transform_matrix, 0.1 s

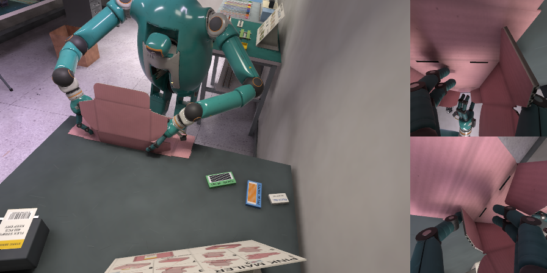R 529 -86 835, 1 48 -88, -70 64 34, 50, tips 0 -34 146, 12 33 146, -12 33 146. L 491 154 831, 27 -64 -72, 95 29 10, 90, tips 0 52 146, 12 -59 145, -12 -50 147. Base. Camera 1112 539 1558, -71 -18 -68, -35 93 12
right matrix: -0.719 -0.695 0.013 0.529 -0.605 0.635 0.480 -0.086 -0.342 0.337 -0.877 0.835; gripper: 0.050; thumb: 0.000 -0.034 0.146; index: 0.012 0.033 0.146; middle: -0.012 0.033 0.146
left matrix: -0.148 0.950 0.274 0.491 0.714 0.295 -0.635 0.154 -0.684 0.102 -0.722 0.831; gripper: 0.090; thumb: 0.000 0.052 0.146; index: 0.012 -0.059 0.145; middle: -0.012 -0.050 0.147
base: 0.000 0.000 0.000

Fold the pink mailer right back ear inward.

right matrix: -0.864 -0.500 0.049 0.514 -0.429 0.784 0.448 -0.067 -0.263 0.367 -0.892 0.836; thumb: 0.000 -0.033 0.145
left matrix: -0.130 0.946 0.298 0.490 0.730 0.294 -0.617 0.156 -0.671 0.137 -0.728 0.818; gripper: 0.086; thumb: 0.000 0.050 0.146; index: 0.012 -0.054 0.147
